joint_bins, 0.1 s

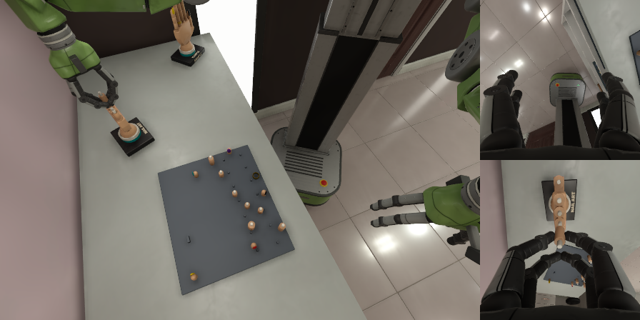R joints 58 47 23 30 143 129 -67, 429 -673 207, 10 13 -99, -82 58 -1, 11, tips 18 -13 146, 18 14 146, -18 7 144, -18 -5 143. L joints -11 9 48 53 125 141 -134, 561 106 167, 0 0 -100, 0 -100 0, 126, tips 18 74 147, 18 -74 147, -18 -74 147, -18 74 147. Torso joints 811. Base. Camera 752 -218 638, -47 -13 -87, -24 97 -1

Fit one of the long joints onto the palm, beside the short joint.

128 130 123 128 131 123 131 0 128 128 128 128 128 128 128 128 128 128 128 128 128 128 128 128 128 128 128 255 128 128 128 128 128 128 128 128 128 128 128 128 128 128 128 128
